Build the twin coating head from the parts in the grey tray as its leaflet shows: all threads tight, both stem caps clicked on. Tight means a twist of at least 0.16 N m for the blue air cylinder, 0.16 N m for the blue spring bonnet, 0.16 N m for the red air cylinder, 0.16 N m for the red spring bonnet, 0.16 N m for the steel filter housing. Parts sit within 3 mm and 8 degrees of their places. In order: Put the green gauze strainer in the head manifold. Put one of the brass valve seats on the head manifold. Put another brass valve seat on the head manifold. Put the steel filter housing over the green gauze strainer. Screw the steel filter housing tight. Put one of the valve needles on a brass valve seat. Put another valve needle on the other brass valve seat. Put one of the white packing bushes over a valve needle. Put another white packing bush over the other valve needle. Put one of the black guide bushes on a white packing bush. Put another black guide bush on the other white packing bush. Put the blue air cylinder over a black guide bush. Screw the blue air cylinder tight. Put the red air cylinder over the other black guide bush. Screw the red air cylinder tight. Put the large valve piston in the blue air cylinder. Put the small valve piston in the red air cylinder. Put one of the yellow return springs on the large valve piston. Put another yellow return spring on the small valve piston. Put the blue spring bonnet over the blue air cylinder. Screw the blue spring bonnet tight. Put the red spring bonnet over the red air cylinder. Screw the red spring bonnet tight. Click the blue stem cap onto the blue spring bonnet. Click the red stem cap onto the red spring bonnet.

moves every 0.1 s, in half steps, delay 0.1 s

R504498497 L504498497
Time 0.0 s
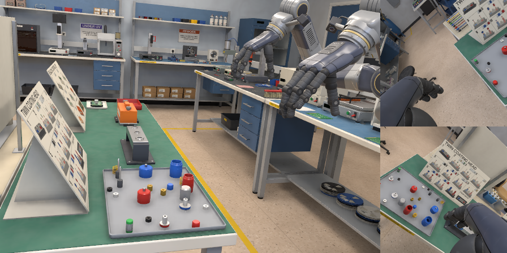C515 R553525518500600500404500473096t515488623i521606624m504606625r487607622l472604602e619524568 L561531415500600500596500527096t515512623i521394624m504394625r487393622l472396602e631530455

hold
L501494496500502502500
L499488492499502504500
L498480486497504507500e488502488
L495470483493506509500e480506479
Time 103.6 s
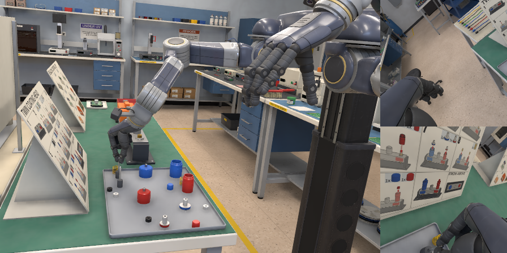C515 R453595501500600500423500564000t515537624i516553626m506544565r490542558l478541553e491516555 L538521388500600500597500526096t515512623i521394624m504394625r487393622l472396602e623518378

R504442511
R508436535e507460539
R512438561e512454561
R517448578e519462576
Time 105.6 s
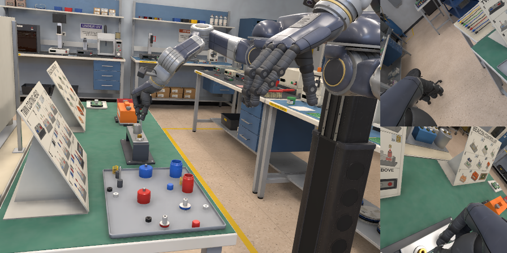C515 R462573549500600500423500564000t515538624i516554626m506545565r490542558l478541553e514501601 L538521388500600500597500526096t515512623i521394624m504394625r487393622l472396602e622518378

R500512502
R504512499
R506510499
R508510499
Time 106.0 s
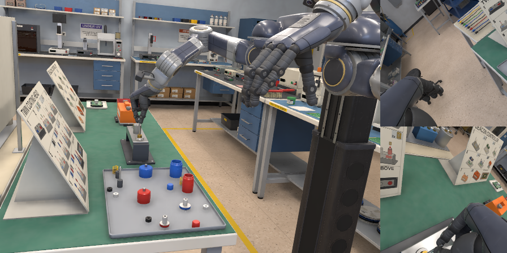C515 R461576549500600500423500564000t515538624i516554626m506545565r490542558l478541553e513503601 L538521388500600500597500526096t515512623i521394624m504394625r487393622l472396602e622518378

R508508499
hold
R502500500
hold
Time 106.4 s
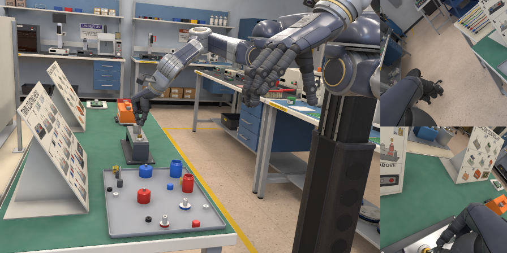C515 R462578549500600500423500564000t515538624i516554626m506545565r490542558l478541553e513504601 L538521388500600500597500526096t515512623i521394624m504394625r487393622l472396602e622518378

hold
Rt501505499i501494498
Rt500502499i500498499
Rt500499500i500501500
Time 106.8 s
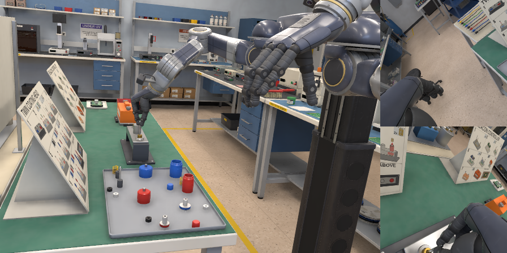C515 R462578548500600500423500564000t515538624i516553626m506545565r490542558l478541553e513504601 L538521388500600500597500526096t515512623i521394624m504394625r487393622l472396602e622518378

Rt500498500i500502500
Rt500497500i500503500
Rt500496500i499504500
Rt500496500i499506500m500499503r500498503l500500502
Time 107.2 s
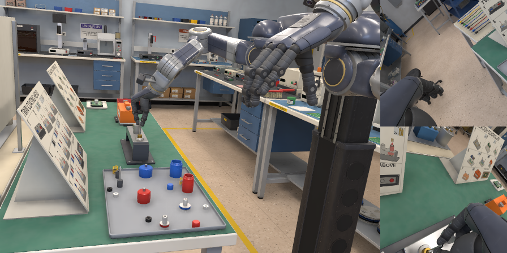C515 R462578548500600500423500564000t515536625i516555626m506545565r490542558l478541553e513504601 L538521388500600500597500526096t515512623i521394624m504394625r487393622l472396602e622518378

Rt500499500m500499505r500499505l500500503
Rm500501504l500499503
Rm500501503r500500503l500500503
R502498502m500500502r500500502
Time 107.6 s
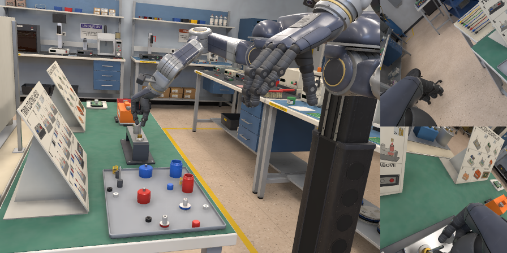C515 R462578548500600500423500564005t515533624i515561626m506544570r490541562l478540556e513504601 L538521388500600500597500526096t515512623i521394624m504394625r487393622l472396602e622518378

R502488502m500500502r500500502
R502474500t500499500m500500502r500500502l501500501
R501466496500496500500m500500502e504476499
R502466486500490500500
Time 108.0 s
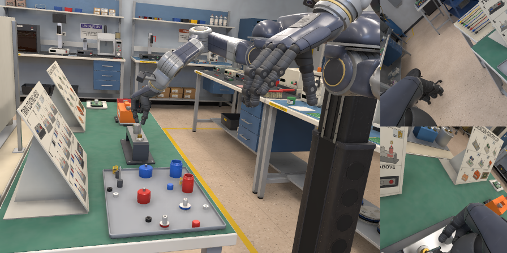C515 R462575548500600500423500564005t515533624i515561626m506545572r490541565l478541558e513503601 L538521388500600500597500526096t515512623i521394624m504394625r487393622l472396602e622518378

R499476458500482500500t500499500m500499501r500499501l500499501
R496488432500474500500
R494500420500468500500e465502459
R494506418500466500500e467502459
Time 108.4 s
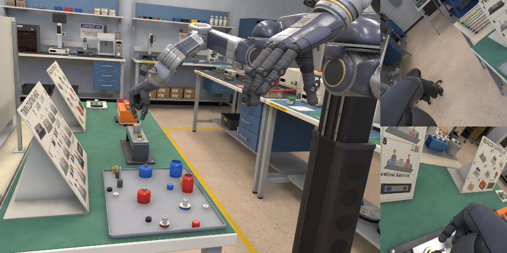C515 R462570540500600500415500553006t515532624i515561626m506544574r490540566l478540559e510501597 L538521388500600500597500526096t515512623i521394624m504394625r487393622l472396602e622518378

R494510420500466500500e469508461
R497514421498464500500l501500501e471516460
R497516425498464500500e473516462
R496516428498464500500e478514465
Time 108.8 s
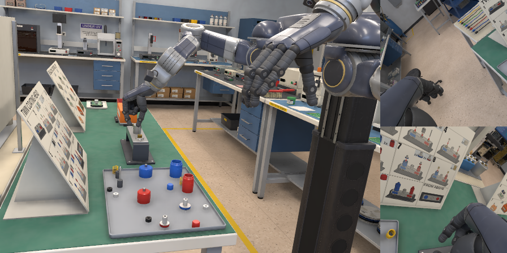C515 R460573521500600500404500529006t515532624i515561626m506544574r490540566l478539559e503502588 L538521388500600500597500526096t515512623i521394624m504394625r487393622l472396602e622518378

R496520428498466500500e477518463
R495520426500466502500e477520461
R495524424500464502500e478518457
R495530424498464500500e480520457
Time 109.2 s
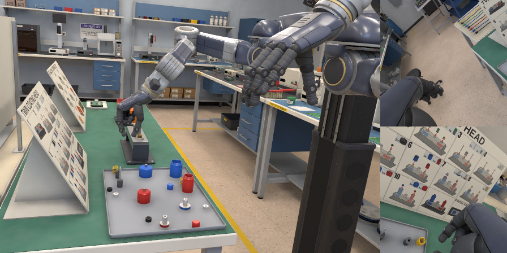C515 R459577505500600500400500503006t515532624i515561626m506544574r490540566l479539560e498505580 L538521388500600500597500526096t515512623i521394624m504394625r487393622l472396602e622518378

R495534426498468500500
R496536432498472500500
R498532452498480500500
R500522474498488502500
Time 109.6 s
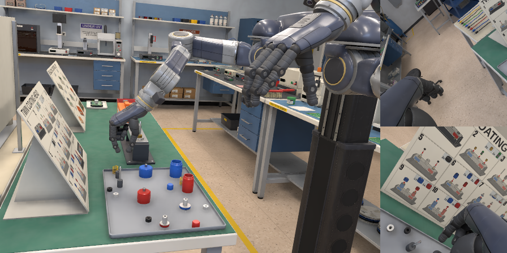C515 R458585488500600500402500478006t515532624i515561626m506544574r490540566l479539560e494511570 L538521388500600500597500526096t515512623i521394624m504394625r487393622l472396602e622518378

R501510492
R502502502
hold
R500500502500500500500
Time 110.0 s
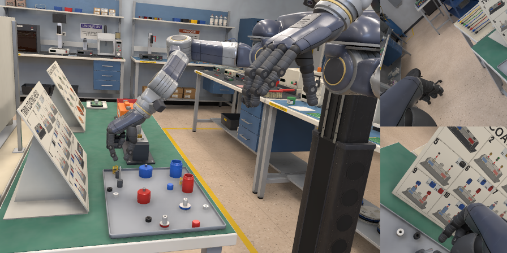C515 R457588485500600500404500473006t515532624i515561626m506544574r490540566l479539560e493513567 L538521388500600500597500526096t515512623i521394624m504394625r487393622l472396602e622518378

R500500502
hold
R502506502
R500516502
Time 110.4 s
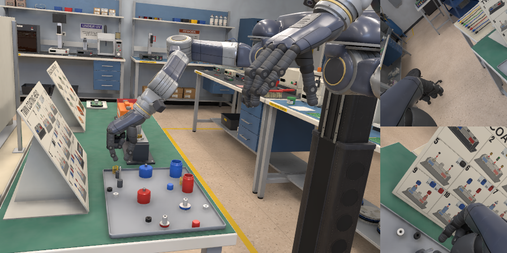C515 R457588484500600500404500473006t515532624i515561626m506544574r490540566l479539560e493514567 L538521388500600500597500526096t515512623i521394624m504394625r487393622l472396602e622518378

R500528502e499514492
R502534502e498518490
R502530502e499516492
R502520502
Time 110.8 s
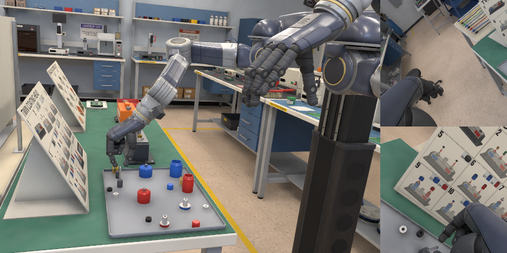C515 R457593484500600500404500473006t515532624i515561626m506544574r490540566l479539560e493517566 L538521388500600500597500526096t515512623i521394624m504394625r487393622l472396602e622518378

R500510502
hold
R502498502
Rt500505500i501494500
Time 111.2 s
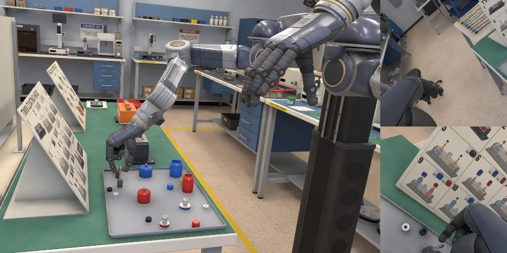C515 R457597484500600500404500473006t515532624i515561626m506544574r490540566l479539560e493518566 L538521388500600500597500526096t515512623i521394624m504394625r487393622l472396602e622518378

Ri501493500
Rt500505500i501492500
Rt500505500i501493499
Rt500505500
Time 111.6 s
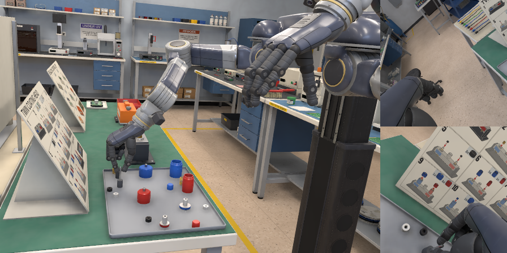C515 R457596484500600500404500473000t515536625i516555626m506544574r490540566l479539560e493518566 L538521388500600500597500526096t515512623i521394624m504394625r487393622l472396602e622518378

Rt500503499i501495499
Rt500507497i501492497m500500498r500501498l500500498
Rm500500497r500500497
Rt501510497i501493498m500500497r500500497l501500497
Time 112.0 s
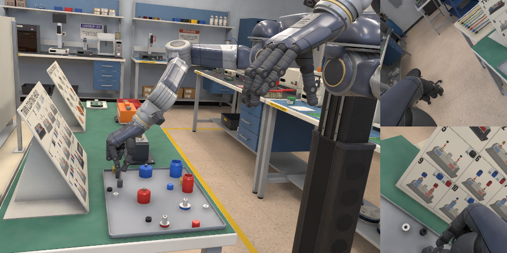C515 R457596484500600500404500473000t515536625i517552626m506544574r490540566l479539559e493518566 L538521388500600500597500526096t515512623i521394624m504394625r487393622l472396602e622518378

R502498502t502510497m500500497r500500497
R503486504m500500497r500500497l501500498
R501472504m500500497r500500497l500500498
R501454506
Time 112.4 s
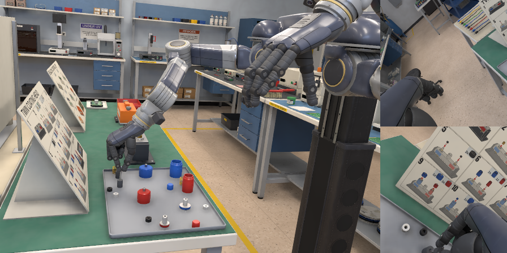C515 R457595484500600500404500473000t515537625i517551626m506544569r490540562l479540556e493518566 L538521388500600500597500526096t515512623i521394624m504394625r487393622l472396602e622518378

R502440512m500500497r500501498l500501498e502460514 Le498502498
R500432536e510452537
R499430563e523450561
R498440584m500501499r500501499l500500499e534458577
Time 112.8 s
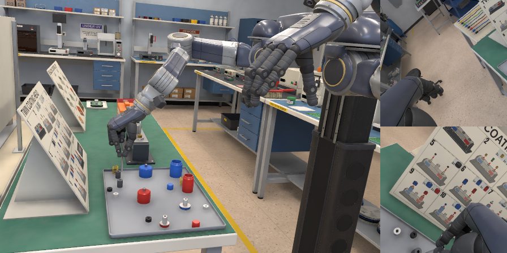C515 R457583488499600500404499473000t515537624i517551626m506544566r490540559l479540554e494510571 L538521387500600500597500526096t515512623i521394624m504394625r487393622l472396602e622518378

R498452596e542468582
R497456600e551468585
R497466602e559470581
R499472602e562498579
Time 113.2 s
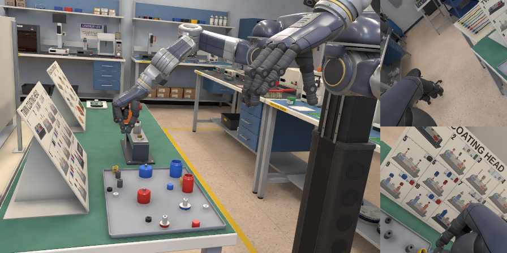C515 R456572507499600500404499473000t515537624i517551626m506545565r490541559l478540553e504502589 L538521388500600500597500526096t515512623i521394624m504394625r487393622l472396602e622518378

R499474604e568516580
R498480606e571510569
R496484606e573500560
R498486606e574494550
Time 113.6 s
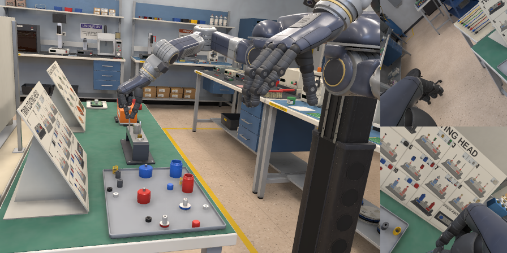C515 R455567530499600500404499473000t515537624i517551626m506545565r490541559l478540553e519502606 L538521388500600500597500526096t515512623i521394624m504394625r487393622l472396602e622518378

R498490606e573498544
R498494606e567504535
R498500606t503509497i501494498r500501499e564514532
R498506606e559520526
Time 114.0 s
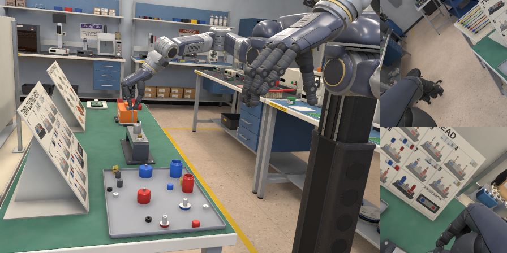C515 R455565553500600500404500473000t515537624i517551626m506545565r490541559l478540553e535501616 L538521388500600500597500526096t515512623i521394624m504394625r487393622l472396602e622518378

R498514604e550524520
R498524594e541528515
R498530582e530534511
R499528555e519524507
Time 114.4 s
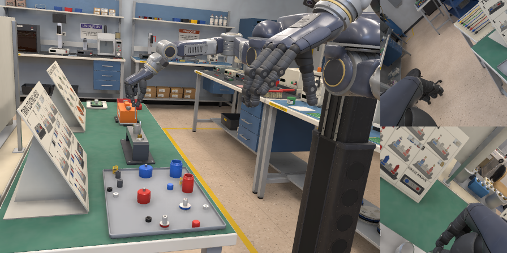C515 R454568575500600500404499473000t516537624i517551626m506545565r490542558l478540553e547507621 L538521388500600500597500526096t515512623i521394624m504394625r487393622l472396602e622518378

R501522530t501508498i500495498e509516503
R502512512t501507498m500500501r500500501
Ri500496499m500499502l501500501
Rr500499502
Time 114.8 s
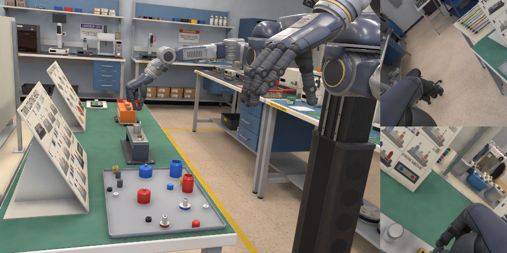C515 R453573583500600500404500473000t515536625i517550625m506545565r490542558l478540553e550511622 L538521388500600500597500526096t515512623i521394624m504394625r487393622l472396602e622518378

Rm500500502l500500501
Rm500500501l500500501
hold
hold
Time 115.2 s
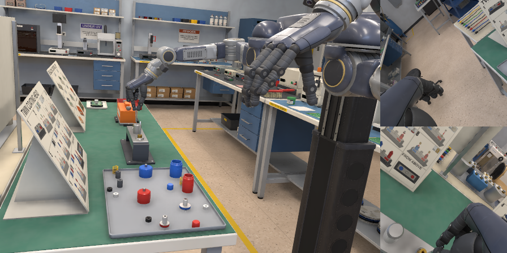C515 R453573583500600500404500473000t516537624i517552626m506544568r490541560l479540554e550511622 L538521388500600500597500526096t515512623i521394624m504394625r487393622l472396602e622518378

R502498498
hold
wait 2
R500506498
R495512497
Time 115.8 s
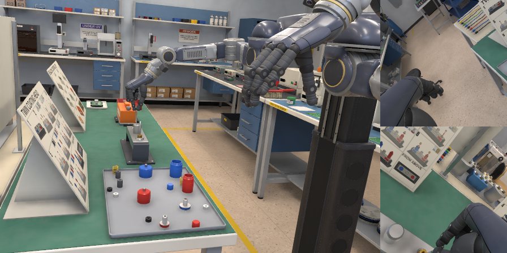C515 R453573583500600500404500473000t516537624i517552626m506544568r490541560l479540554e549511622 L538521388500600500597500526096t515512623i521394624m504394625r487393622l472396602e622518378

R495514497
R500510500
R504510501
R506510501
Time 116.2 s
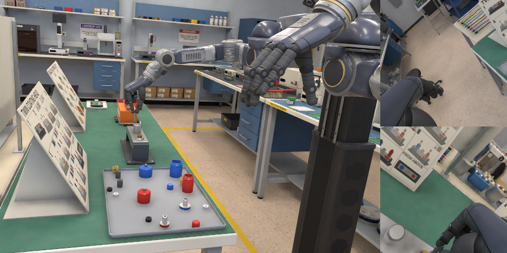C515 R452575582500600500404500473000t516537624i517552626m506544568r490541560l479540554e548513622 L538521388500600500597500526096t515512623i521394624m504394625r487393622l472396602e622518378

R506510501
R506508501
hold
hold
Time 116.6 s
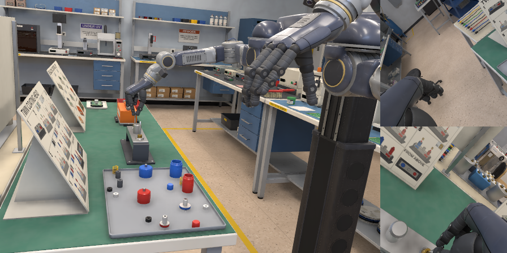C515 R453578583500600500404500473000t516537624i517552626m506544568r490541560l479540554e549514622 L538521388500600500597500526096t515512623i521394624m504394625r487393622l472396602e622518378

hold
Rt500504499i500498499
Rt500499500i500501500
Rt500498500i500502500
Rt500498500i499504501
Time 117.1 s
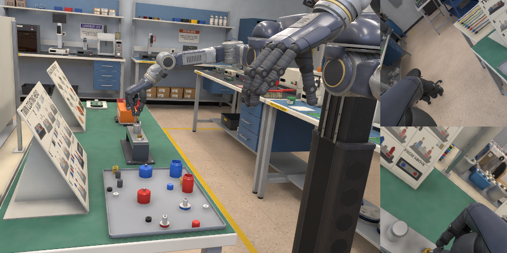C515 R453578582500600500404500473000t515536625i517551625m506544568r490541560l479540554e549514622 L538521388500600500597500526096t515512623i521394624m504394625r487393622l472396602e622518378

Rt500498500i499506501
Rt500496499i498512500m500500502r500500502l500500501
Ri499510500m500500504l500500502
Rt500500499i499506499m500500505r500500503
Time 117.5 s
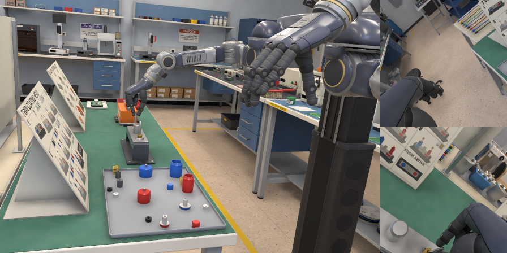C515 R453578582500600500404500473003t515532625i516555627m506544568r490541560l478540555e549514622 L538521388500600500597500526096t515512623i521394624m504394625r487393622l472396602e622518378

Rt500502500m500500502l500500502
Rm500500502r500500502
R502492500r500500502l500500502
R502480500m500500502
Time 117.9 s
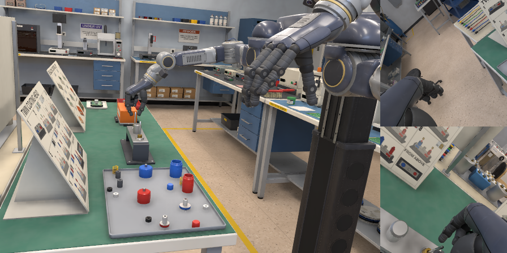C515 R453578582500600500404500473006t515532624i515561626m507544572r490541564l478540557e549514622 L538521388500600500597500526096t515512623i521394624m504394625r487393622l472396602e622518378

R503466495500498500500t500494500i500506500
R504458487500496500500r500499501l500499501e493476497
R504462463500490500500l501499501e487474496
R504474430500486500500e470482491
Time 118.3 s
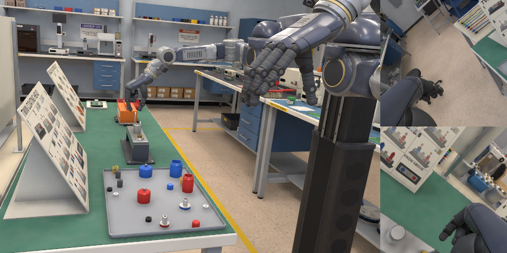C515 R453572581500600500404500472011t515528624i515565626m507544574r490541565l478540559e549511622 L538521388500600500597500526096t515512623i521394624m504394625r487393622l472396602e622518378

R505488408500482500500e457490487
R504500396500478500500e451496484
R506508393500476500500e444502479
R506512393500476500500e439506474
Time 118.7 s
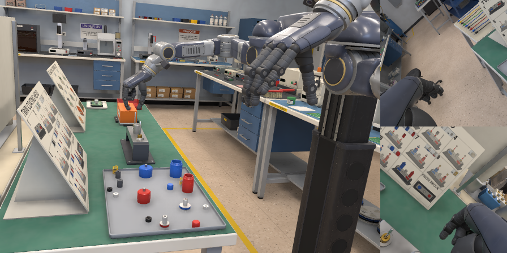C515 R454569563500600500409500459014t515527624i515567626m507544574r490540566l479539559e541508619 L538521388500600500596500526096t515512623i521394624m504394625r487393622l472396602e622518378

R506516393498474500500e436510468
R506518395498474500500e435512464
R506520395500474500500e432516459
R506522395500472500500e433522455
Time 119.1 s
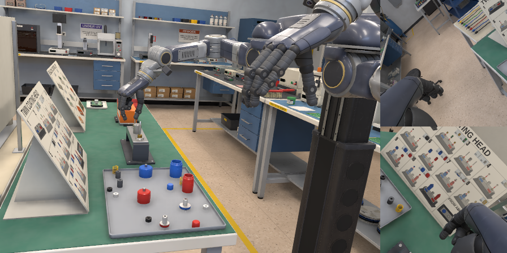C515 R455572539500600500418500442014t515527624i515567626m507544574r490540566l479539559e527509613 L538521388500600500597500526096t515512623i521394624m504394625r487393622l472396602e622518378

R507526397498472500500e435524450
R505526398498472500500e438522444
R505528398500472502500e439522437
R507532399500474502500e444528435
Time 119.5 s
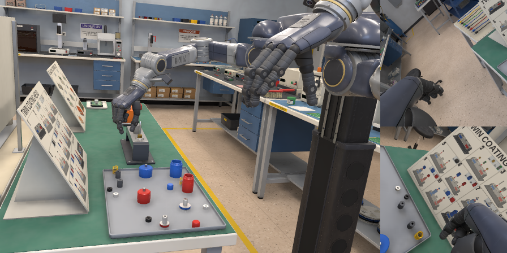C515 R456578516500600500432500426014t515527624i515567626m507544574r490540566l479539559e513514602 L538521388500600500597500526096t515512623i521394624m504394625r487393622l472396602e622518378

R507534399498474500500e450532432
R505536402498474500500e452532423
R506540404500476500500e458534420
R506544404500478502500e466538419
